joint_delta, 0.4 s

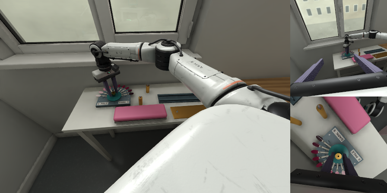R joints 92 21 -96 54 -85 87 -153, 608 -184 54, 0 0 -100, -10 99 0, 35. L joints 26 53 47 143 -71 94 17, 327 237 367, 70 -64 -33, -67 -74 2, 128. Torso joints 274. Base. Head -40 45. Camera 133 -52 466, 55 -45 -71, -64 -77 0

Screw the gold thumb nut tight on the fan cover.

R500503500504500498512465 B500500500 E501500
